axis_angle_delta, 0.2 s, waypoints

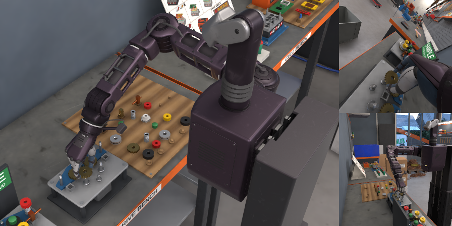R 397 143 1004, -1 0 -100, 0 100 0, 22, tips 13 15 104, 13 62 105, 5 38 53, -8 36 47, -18 35 43. Base. Camera -275 717 1990, 42 -61 -67, -81 -59 3

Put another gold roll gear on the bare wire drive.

position: 0.0 -0.1 -0.6; gripper: 0.7; thumb: 0.1 1.3 -0.2; index: 0.1 -1.2 -0.3; middle: 0.0 0.0 0.0; ring: 0.0 -0.1 0.0; little: 0.0 0.0 0.0
base: 0.0 0.0 0.0
